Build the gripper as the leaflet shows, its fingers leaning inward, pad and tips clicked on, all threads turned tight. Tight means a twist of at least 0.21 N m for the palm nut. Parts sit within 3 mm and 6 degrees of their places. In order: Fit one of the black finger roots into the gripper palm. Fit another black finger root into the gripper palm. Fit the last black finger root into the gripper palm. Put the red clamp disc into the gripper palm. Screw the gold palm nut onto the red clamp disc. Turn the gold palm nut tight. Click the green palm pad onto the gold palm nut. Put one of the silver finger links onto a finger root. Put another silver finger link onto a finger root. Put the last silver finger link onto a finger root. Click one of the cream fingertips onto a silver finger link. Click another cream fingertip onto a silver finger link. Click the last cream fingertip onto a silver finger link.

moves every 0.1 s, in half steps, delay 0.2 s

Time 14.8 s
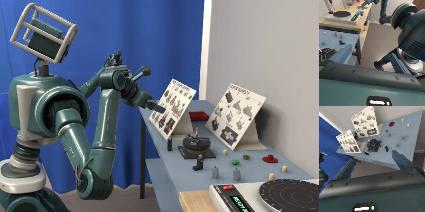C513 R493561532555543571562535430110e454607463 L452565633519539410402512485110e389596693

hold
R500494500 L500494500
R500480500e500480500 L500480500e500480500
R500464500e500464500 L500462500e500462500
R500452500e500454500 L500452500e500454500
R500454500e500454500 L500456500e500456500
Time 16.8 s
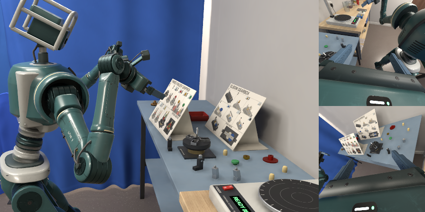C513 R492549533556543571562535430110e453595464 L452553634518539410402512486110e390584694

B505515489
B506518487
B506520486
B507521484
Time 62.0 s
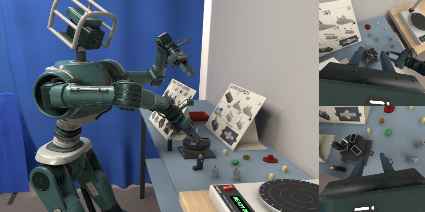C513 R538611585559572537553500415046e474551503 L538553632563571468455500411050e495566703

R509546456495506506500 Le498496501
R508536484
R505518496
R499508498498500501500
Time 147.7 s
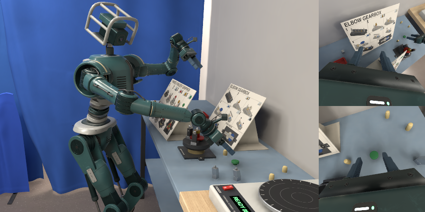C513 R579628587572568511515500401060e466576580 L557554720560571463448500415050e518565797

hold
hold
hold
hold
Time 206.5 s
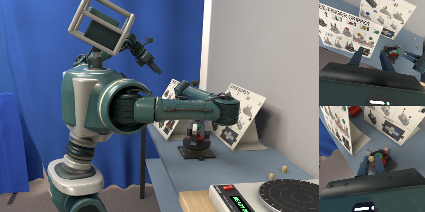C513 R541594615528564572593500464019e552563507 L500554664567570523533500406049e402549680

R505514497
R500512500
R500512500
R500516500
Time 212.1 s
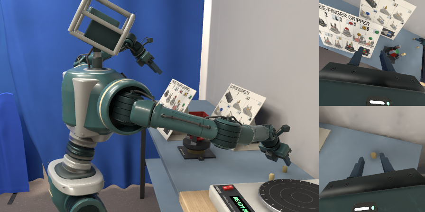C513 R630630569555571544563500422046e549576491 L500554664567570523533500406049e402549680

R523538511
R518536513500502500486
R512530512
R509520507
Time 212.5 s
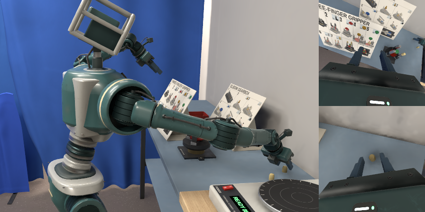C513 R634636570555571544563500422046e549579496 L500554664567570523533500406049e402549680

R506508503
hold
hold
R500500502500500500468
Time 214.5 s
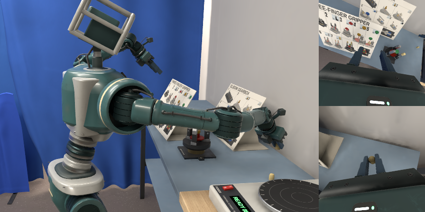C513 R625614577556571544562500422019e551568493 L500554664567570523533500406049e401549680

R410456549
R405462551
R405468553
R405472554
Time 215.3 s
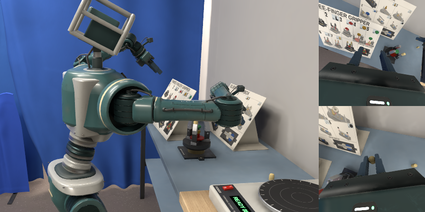C513 R587596598555571544562500422019e552560499 L500554664567570523533500406049e402549680

R403480554
R403486552
R412494547
R436512535e490494551
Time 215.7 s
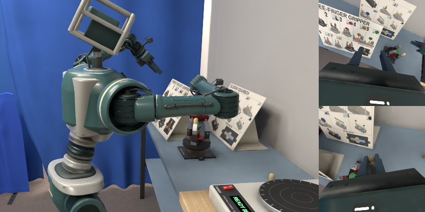C513 R567592609555571544562500422019e551557512 L500554664567570523533500406049e402549680

R465524519e494502529
R487522508
R496508501
hold
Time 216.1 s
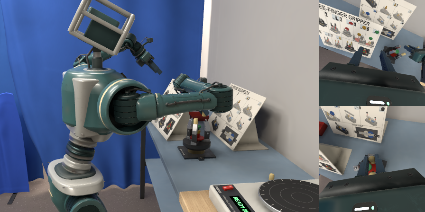C513 R553593616555571544562500421019e550556522 L499554664567570523533500406049e402550680

hold
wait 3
R513500518
R524502532
R524510532
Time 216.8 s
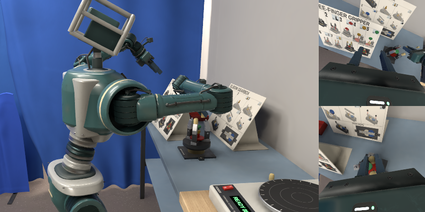C513 R553594616555571544562500422019e550557523 L500554664567570523533500406049e402550680

R515518520
R507518509
R502514502
R500510500
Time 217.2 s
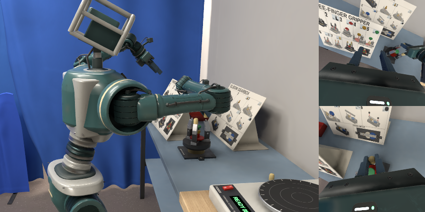C513 R557596622555571543562500422019e549558527 L500554664567570523533500406049e402550680

R500512500
R500516500
R500520500
R500518500
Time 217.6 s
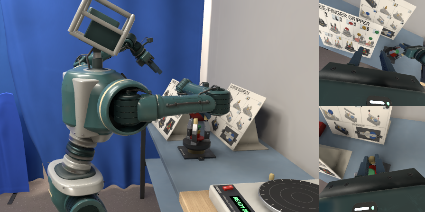C513 R557599622555571544562500422019e549560527 L500554664567570523533500406049e402550680

hold
hold
R500520500
R500524500
R500528500
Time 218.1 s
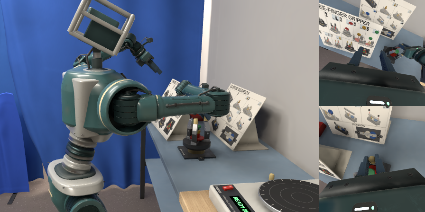C513 R557600622556570544562500422019e549560527 L499554664567570523533500406049e402550680

R502524500
R500526500
hold
R500518500
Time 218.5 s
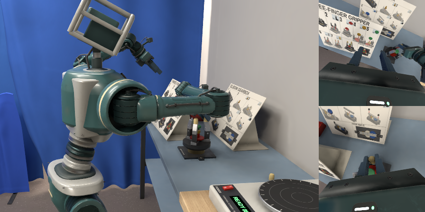C513 R557601622556570545562500422019e549561527 L499554664567570524533500406049e402550680

R502510500
hold
R500508500
hold
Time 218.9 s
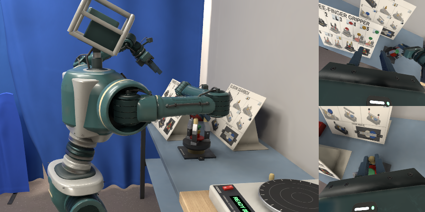C513 R557601622556570544562500422019e549561527 L499554664567570523533500406049e402550680

hold
R500506500500500502510
R500504500
hold
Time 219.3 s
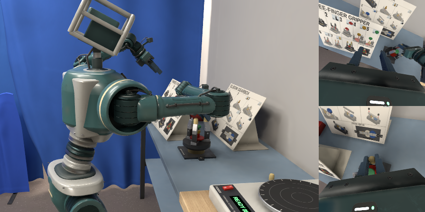C513 R557601622556571544562500422019e549561527 L499554664567570523533500406049e402550680

R502494498
R505470493
R513444480
R532442450500500498500
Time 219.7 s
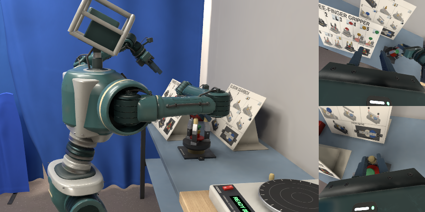C513 R557601622555571544562500422029e549561527 L499554664567570523533500406049e402550680

R550460423500500498517e515476415
R563476406502500498500
R565484403
R565492403500500498500
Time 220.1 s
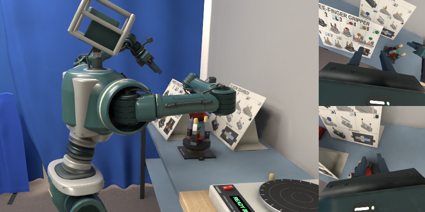C513 R565590611556570544562500422035e551556516 L500554664567570523533500406049e402549680

R565494403500500498500
R565498403502500498500e483502398
R565502403502500498500
R565508403
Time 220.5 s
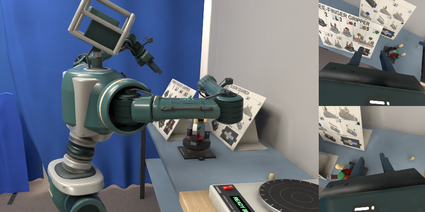C513 R578588590557569545562500422046e551557493 L500554664567570523533500406049e401549680

R565514403500500498500
R563526406
R562540410500500498500
R557558418502500498500
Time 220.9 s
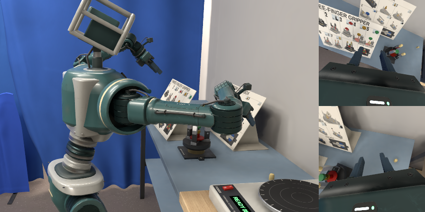C513 R592590570558567546562500422046e545559474 L500554664567570523533500406049e401549680

R553572427503500496500
R543586442e480518471
R535598455500500498500e488516484
R527604470502500498500
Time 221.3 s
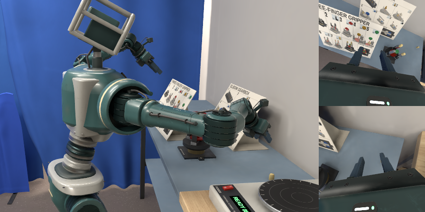C513 R604603553559566547563500422046e539564461 L499554664567570523533500406049e401549680

R517606482
R509588493500500498500
R506564501
R504534503
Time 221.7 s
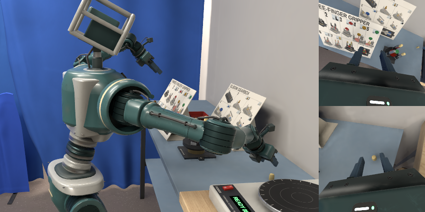C513 R609625548559565548563500422046e537569460 L500554664567570523533500406049e402549680

hold
hold
hold
hold
hold
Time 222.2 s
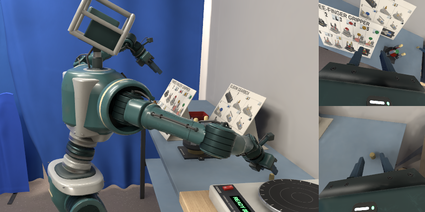C513 R609631548560564548563500422046e538572462 L500554664567570523533500406049e402549680

hold
R511514508
R520528515
R523536520
R520534517500500500486
R514528512
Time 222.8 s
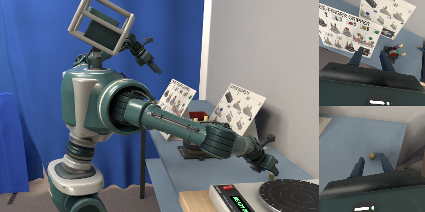C513 R611633550560565548563500422046e539574465 L499554664567570523533500406049e402549680

R509518507
R506508503
hold
hold
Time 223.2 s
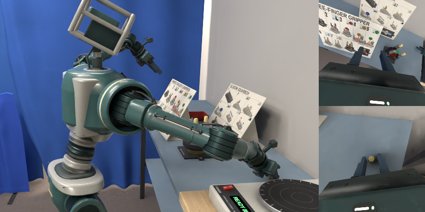C513 R615639552560565548562500422032e542577469 L500554664567570523533500406049e402549680

R500500500500500500468
hold
hold
hold
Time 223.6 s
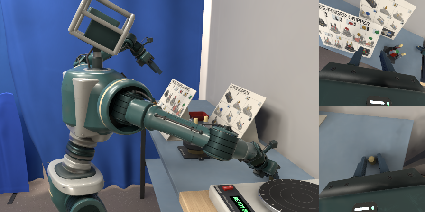C513 R615639553560565548563500422029e542577470 L500554664567570523533500406049e402549680

hold
hold
R498468502e501480494
R495432505500498500500e500466488
R485408516500496500500e498456484
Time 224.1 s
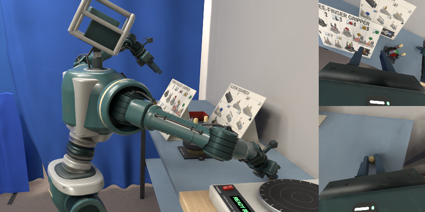C513 R615639553560565548563500422019e542577470 L500554664567570523533500406049e402549680

R471404530500494500500
R459410544500492500500
R449420555500492500500
R440432564500494500500
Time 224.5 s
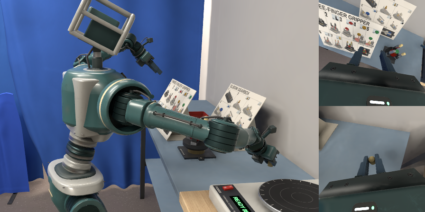C513 R612623556559564549564500424019e542569467 L499554664567570523533500406049e402549680

R435440569500494500500
R432450575500492500500e517484533
R430458576500492500500e520484541
R428464578500494500500e523486552
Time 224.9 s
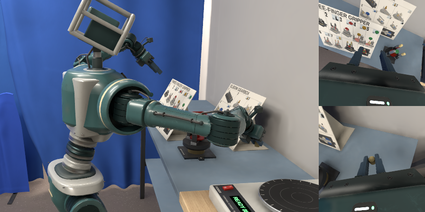C513 R600608568556564552568499427019e543566470 L500554664567570523533500406049e402549680

R426468578500494500500e522488556
R425470580500494500500
R423474580502492500500
R423478579502492500500
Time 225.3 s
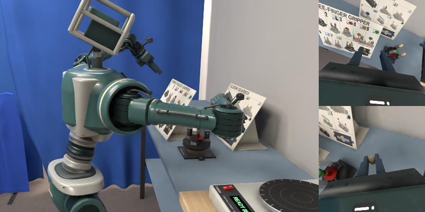C513 R585600584554564555572499430019e548563480 L500554664567571523533500406049e402549680

R423478580500492500500e512484581
R423478580500494500500
R423480580500494500500
R423484580500494500500
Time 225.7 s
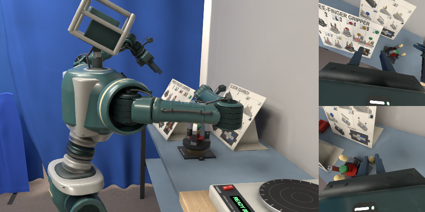C513 R569595601551564558575500434019e551561495 L500554664567570524533500406049e402549680

R423484580500492500500
R426490578500492500500e486486593
R430496572500494500500
R450512551500496500500
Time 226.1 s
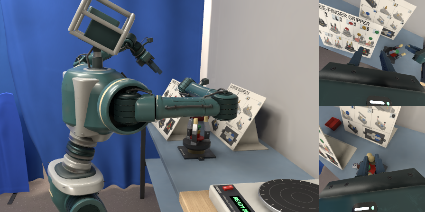C513 R553591618548564560578500438019e551559514 L500554664567570524533500406049e402549680

R471522530
R488522510
hold
hold
